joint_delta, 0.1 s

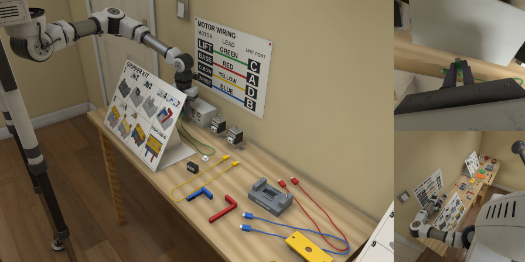R joints -21 92 109 95 90 71 79, 717 -220 60, 0 1 -100, 46 -89 -1, 15. Torso joints 680. Base. Camera 6 -1205 766, 52 65 -55, 78 -62 0

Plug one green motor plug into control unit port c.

R507500499494499500639486 B500500500
